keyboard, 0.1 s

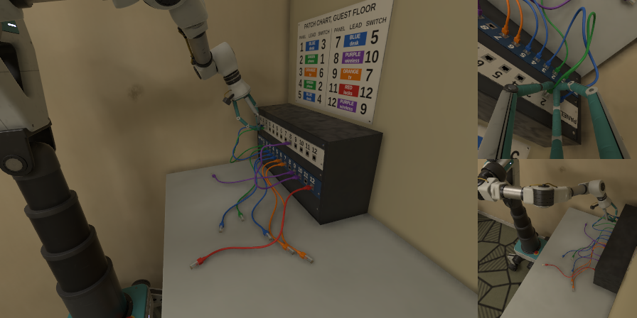R 57 251 887, 38 91 17, -42 0 91, 2, tips 0 -15 199, 4 0 200, -3 0 200. Base. Camera 1262, -3 40 92, 100 6 0

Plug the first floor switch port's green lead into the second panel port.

> d1 r1 z37 thumb 0 4 -2 index -5 -2 -4 middle 4 -3 -4
